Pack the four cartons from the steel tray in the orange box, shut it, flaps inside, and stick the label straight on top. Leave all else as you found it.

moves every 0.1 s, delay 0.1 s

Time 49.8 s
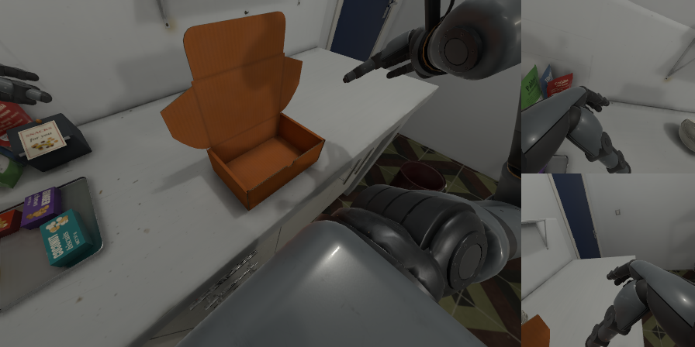C551 R560536349463566566583491555096t517487622i529606624m506607625r482607621e613571280 L404538326553564556578491438096t517513622i529394624m506393625r482393621e384561215 E460552

hold
E509498
E531494
E562488
E595482
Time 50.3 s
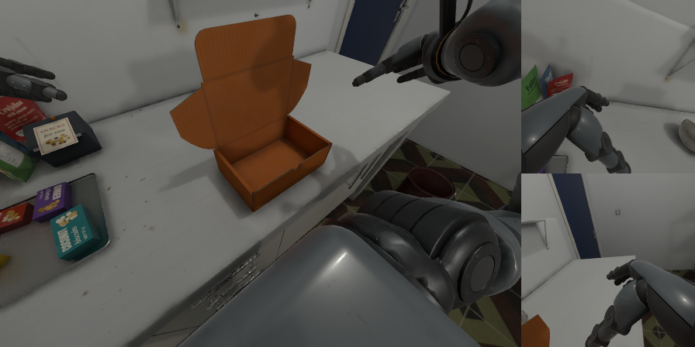C550 R572537342471566569588491546096t517487622i529606624m506607625r482607621e618572267 L415538335558564550570491430096t517513622i529394624m506393625r482393621e383561227 E467550

E622477
E639474
E643473
E635474
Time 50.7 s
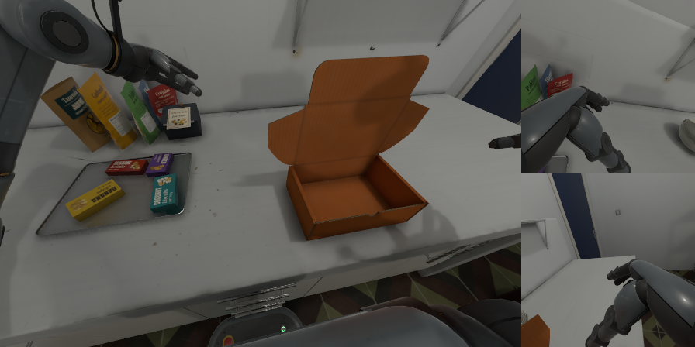C544 R620539287512566574599491492096t517487622i529606624m506607625r482607621e619574200 L484540365576564511523491403096t517513622i529394624m506393625r482393621e399563291 E499544

E615478
E585484
E550491
hold
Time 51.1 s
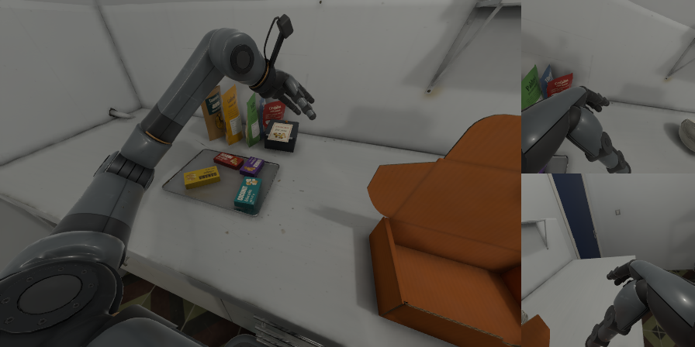C539 R633540233541566563588491453096t517487622i529606624m506607625r482607621e597576154 L541542360574564479481491402096t517513622i529394624m506393625r482393621e433565327 E523540

hold
hold
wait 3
R500499500 L500499500
R500496500e500496500 L500496500e500496500
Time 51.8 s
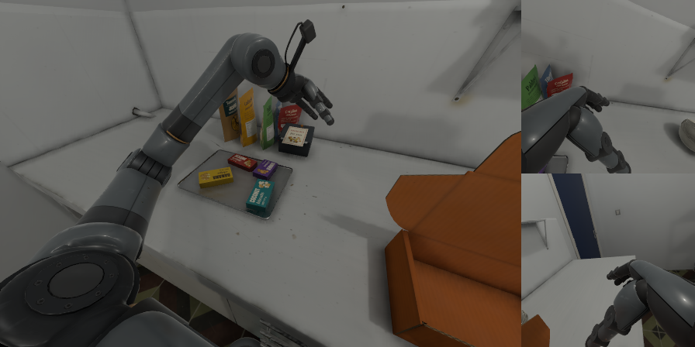C539 R634540229543566562586491450096t517487622i529606624m506607625r482607621e595576151 L544542359573564477478491403096t517513622i529394624m506393625r482393621e436565329 E524540

R500489500e500489500 L500489500e500489500
R500482500e500482500 L500482500e500482500
R499477500e502477500 L500476499e501478500
R499475500e503476501 L500475499e501477501
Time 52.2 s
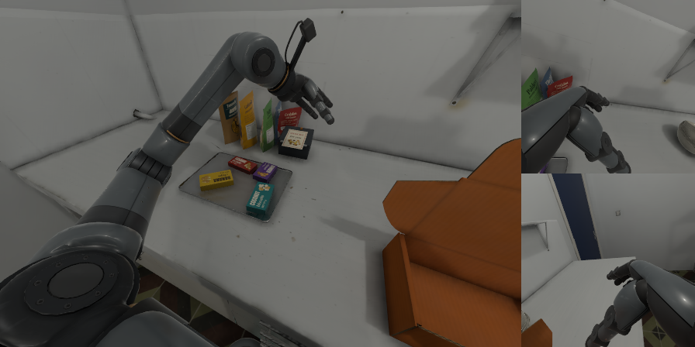C539 R634540229543566562586491450096t517487622i529606624m506607625r482607621e595574151 L544541359573564477478491403096t517513622i529394624m506393625r482393621e436563329 E524540

R500476499e502477501 L500476500e501477500
R500477500e501478500 L500478501e500478500
R500479500e499479500 L500479500e500479500
R500479500e499479499 L499479500e499479500
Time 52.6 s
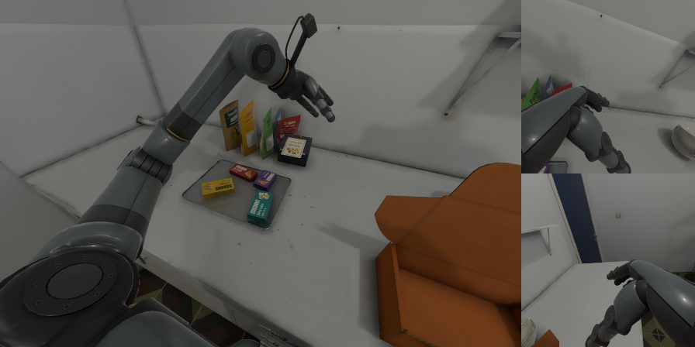C539 R633539229543566562586491450096t517487622i529606624m506607625r482607621e596573152 L544540359573564477478490403096t517513622i529394624m506393625r482393621e436563329 E524540

R500479500e500479500 L500479500e500479500
R500480500e500480500 L500480500e500480500
R500480500e500480500 L500480500e500480500
R500481500e499482500 L500482500e499481500
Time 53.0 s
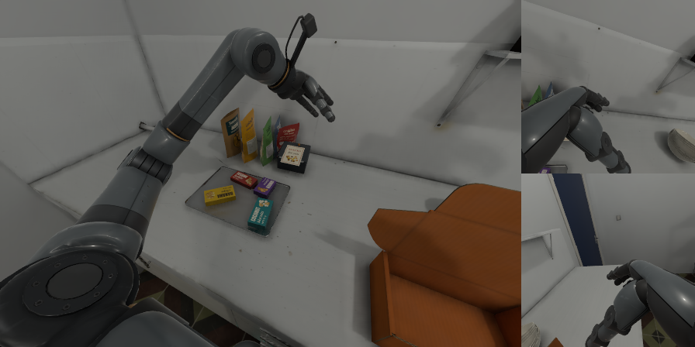C539 R633539229543566562586491450096t517487622i529606624m506607625r482607621e596573151 L544540359573564477478490403096t517513622i529394624m506393625r482393621e436563329 E524540

R500486500e495485499 L500486500e498483499
R500493500e495492498 L500493499
hold
hold
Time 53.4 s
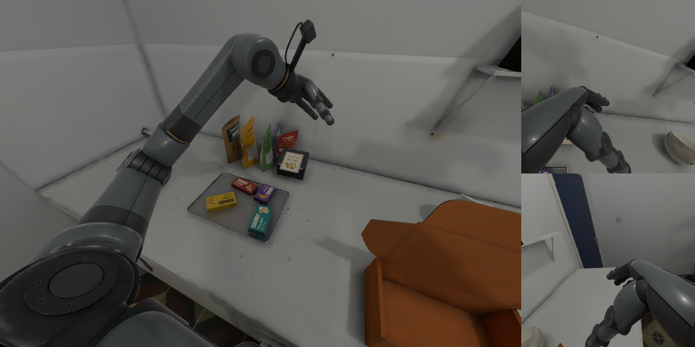C539 R634541229543566562586491450096t517487622i529606624m506607625r482607621e595576151 L544542359573564477478491403096t517513622i529394624m506393625r482393621e436565329 E524540

L500499501
hold
hold
B499500503
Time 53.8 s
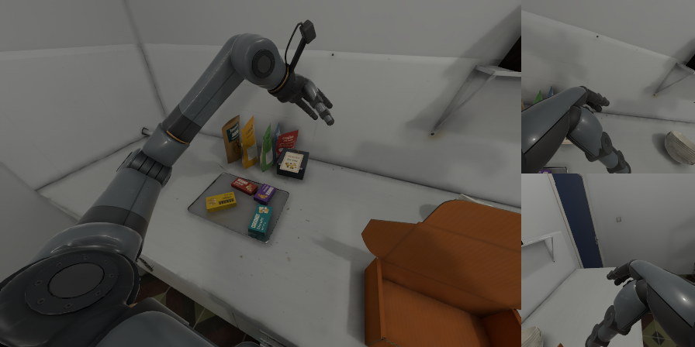C539 R634540229543566562586491450096t517487622i529606624m506607625r482607621e595576151 L544542359573564477478491403096t517513622i529394624m506393625r482393621e435565329 E524540

B496500511
B491500522
L498499499 B487500532
B483499541
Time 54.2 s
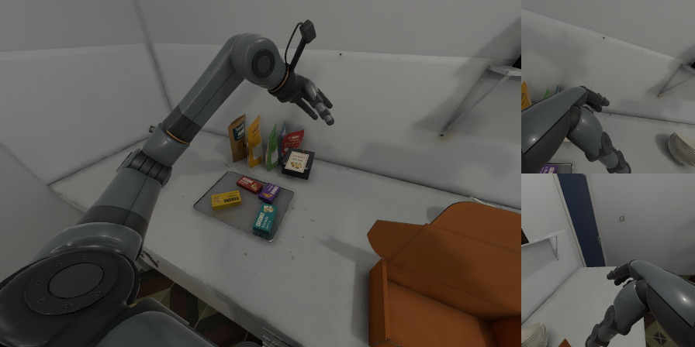C539 R633541229543566562586491450096t517487622i529606623m506607625r482607621e594575151 L544542359573564477478490403096t517513622i529394624m506393625r482393621e435565329 E524540

R498499500 B480499550
L499499500 B477499557
L499499500 B474498562
B471498568
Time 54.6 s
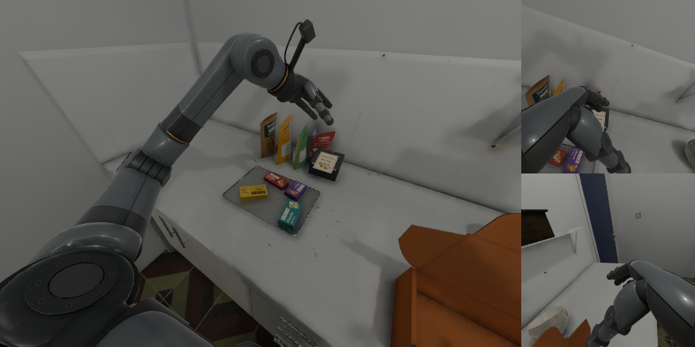C539 R633541230543566562586491450096t517487622i529606623m506607625r482607621e595575151 L544542359573564477478490403096t517513622i529394624m506393625r482393621e435565328 E524540

B469498573
R499499499 B468498576
B468497580
L500500500 B467497581
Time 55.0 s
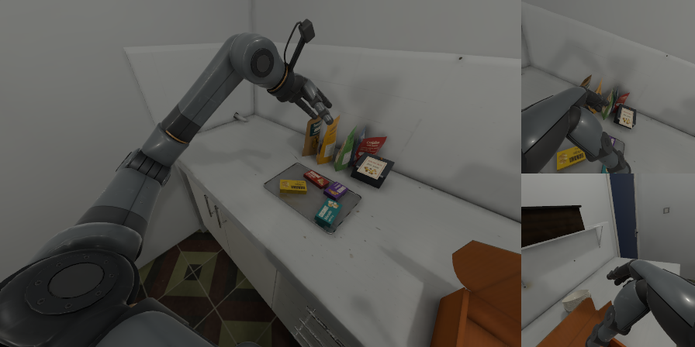C539 R633540230543566562586491450096t517487622i529606623m506607625r482607621e595575151 L544542359573564477478491403096t517513622i529394623m506393625r482393621e435565329 E524540

B467497579
B467497576
B468497575
B470498572
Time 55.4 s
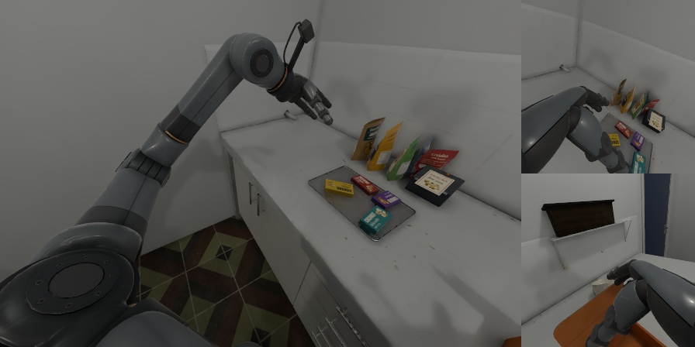C539 R633540230543566562586491450096t517487622i529606623m506607625r482607621e595575151 L544542359573564477478491403096t517513622i529394623m506393625r482393621e435565329 E524540

B472498566
B474498561
B477498554
L501500500 B481499546
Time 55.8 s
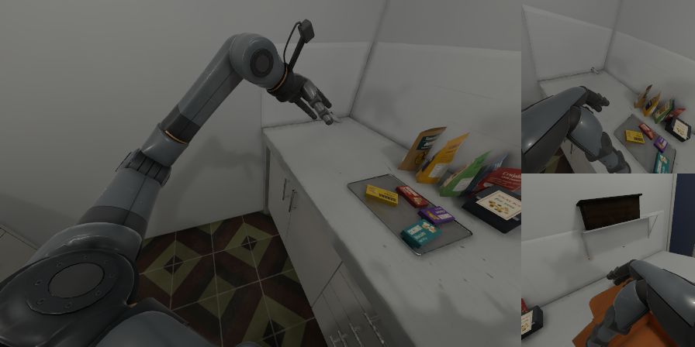C539 R633540230543566562586491450096t517487622i529606623m506607625r482607621e595575151 L544542359573564477478491403096t517513622i529394623m506393625r482393621e435565329 E524540

R501500499 B484499537
L503501500 B488499529
B492499520
B496499510
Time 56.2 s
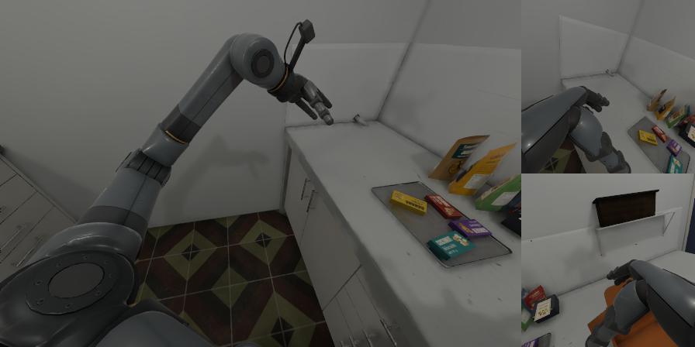C539 R634540230543566562586491450096t517487622i529606623m506607625r482607621e595575151 L544542359573564477478491403096t517513622i529394623m506393625r482393621e436565329 E524540

R501500500 L502500501 B499499501
B500499492
B500499481
B500499469
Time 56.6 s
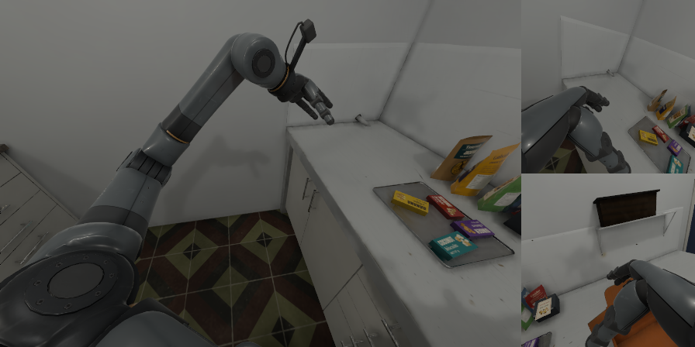C539 R634540229543566562586491450096t517487622i529606623m506607625r482607621e595575151 L544542359573564477478490403096t517513622i529394623m506393625r482393621e436565329 E524540

R500500498 B501499459
L501500499 B500499451
B500499445
L501500499 B500499437
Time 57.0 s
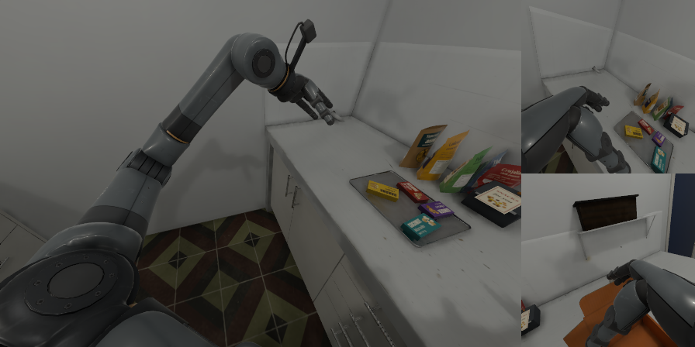C539 R634540229543566562586491450096t517487622i529606623m506607625r482607621e594576151 L545542359573564477478490403096t517513622i529394623m506393625r482393621e436565329 E524540

R499500499 B500499431
B499499426
B499499422
R500500499 L501499499 B500499419
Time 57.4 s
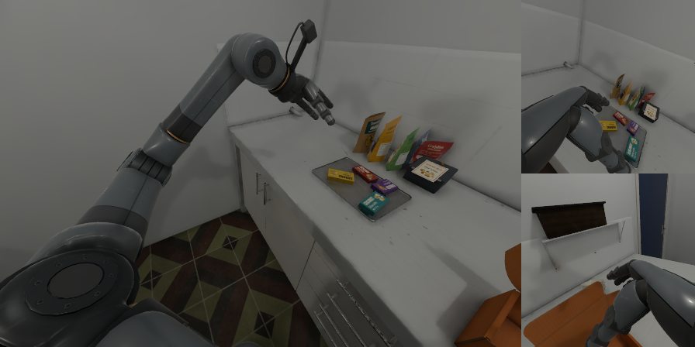C539 R633540229543566562586491450096t517487622i529606623m506607625r482607621e594576151 L545542359573564477478490403096t517513622i529394623m506393625r482393621e436565329 E524540

R500500499 B500499418
B499499419
B499499421
B499499423
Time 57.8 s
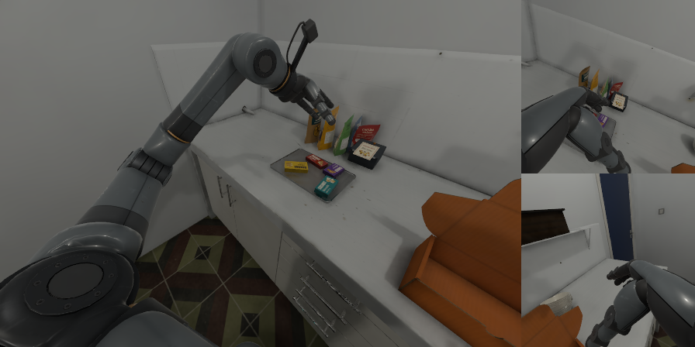C539 R634541229543566562586491450096t517487622i529606623m506607625r482607621e594576151 L545542359573564477478490403096t517513622i529394623m506393625r482393621e436565329 E524540

L499500500 B499499427
B499499432
B499499439
B499499447
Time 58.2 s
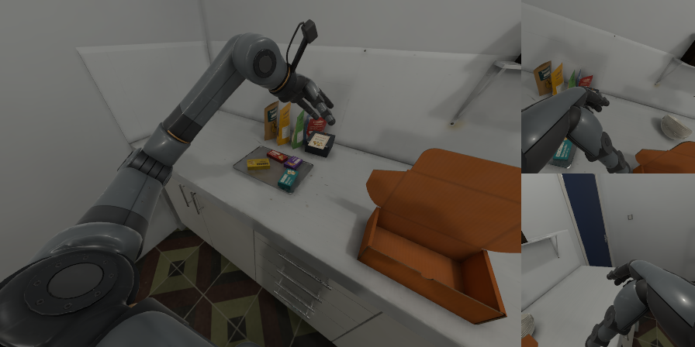C539 R634541229543566562586491450096t517487622i529606623m506607625r482607621e594576151 L545542359573564477478490403096t517513622i529394623m506393625r482393621e436565329 E524540

L498499500 B499499455
B499499463
R499499501 B499499473
B499499483
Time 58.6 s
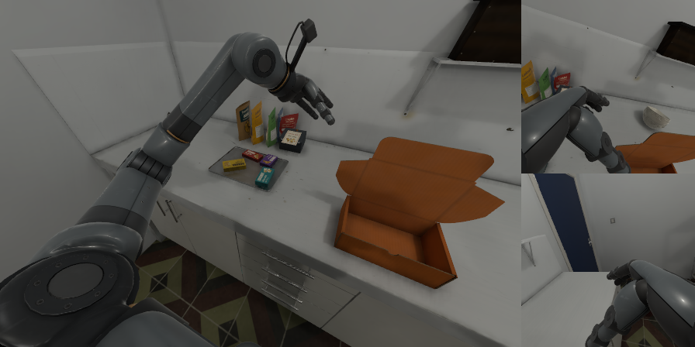C539 R633540229543566562586491450096t517487622i529606623m506607625r482607621e594576151 L545542359573564477478491403096t517513622i529394623m506393625r482393621e436565329 E524540

R500500502 L498500501
hold
hold
hold
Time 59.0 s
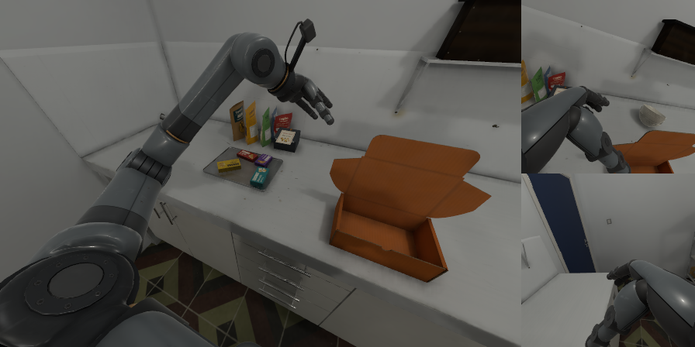C539 R634540229543566562586491450096t517487622i529606623m506607625r482607621e595576151 L544542359573564477478490403096t517513622i529394623m506393625r482393621e436565329 E524540

hold
hold
B500500500
Lr501507501
Lr503532498
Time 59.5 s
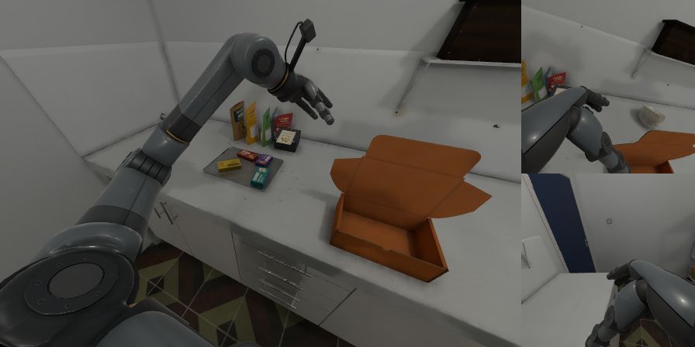C539 R634540229543566562586491450096t517487622i529606623m506607625r482607621e595576151 L544542359573564477478491403096t517513622i529394623m506393625r482393621e435565329 E524540

Lr505561475
Lr504557450
Lr502533453
Lr500508473
